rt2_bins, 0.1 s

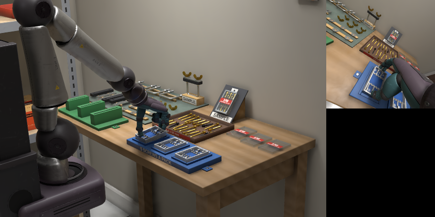R 421 55 51, 4 9 -100, 100 -2 4, 71, tips 16 5 125, 24 91 125, 6 91 125, -10 43 58, -22 41 52. Base. Camera -537 -1192 653, 60 74 -32, 77 -64 -4

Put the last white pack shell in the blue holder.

0 128 128 128 128 129 128 107 128 127 128 128 129 128 128 128 128 128 128 128 128 128 128 128 128 128
